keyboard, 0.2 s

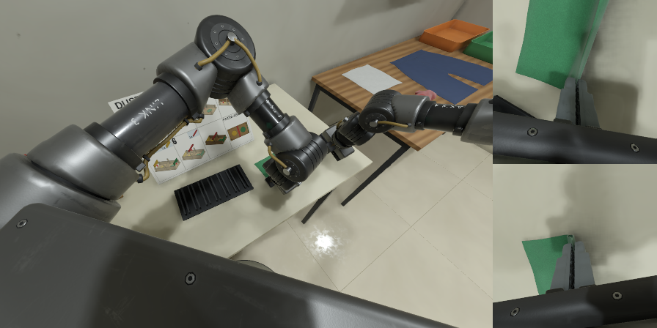R 301 557 451, -6 93 36, 52 34 -79, 3. L 105 556 331, 5 90 44, 58 33 -74, 2. Head 15 55. Camera 593, 0 82 58, 100 0 0

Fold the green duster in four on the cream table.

R> d3 f9 s5 z25 L> d3 f10 s4 z26
